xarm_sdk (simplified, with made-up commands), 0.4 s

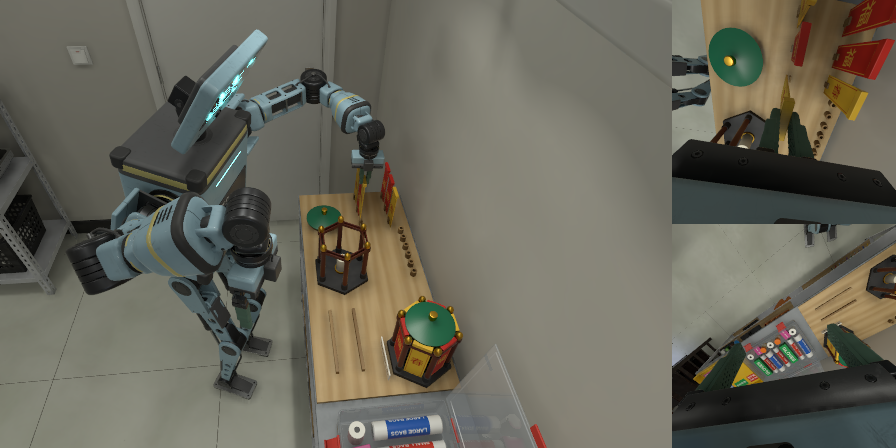R 379 -453 592, 0 0 -100, 0 100 0, 110. L 453 339 256, -2 0 -100, 96 29 -2, 12. Base. Camera 605 -877 1273, -14 68 -72, 97 24 4
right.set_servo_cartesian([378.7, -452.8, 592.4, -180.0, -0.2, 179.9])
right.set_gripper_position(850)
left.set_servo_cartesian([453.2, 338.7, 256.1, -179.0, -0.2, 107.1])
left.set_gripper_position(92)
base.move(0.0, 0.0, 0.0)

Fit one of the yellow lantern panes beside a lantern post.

right.set_servo_cartesian([378.5, -452.9, 592.4, -180.0, -0.1, 179.9])
left.set_servo_cartesian([400.8, 292.6, 304.0, -179.2, -0.3, 91.0])
left.set_gripper_position(0)
base.move(0.0, -0.1, 0.0)
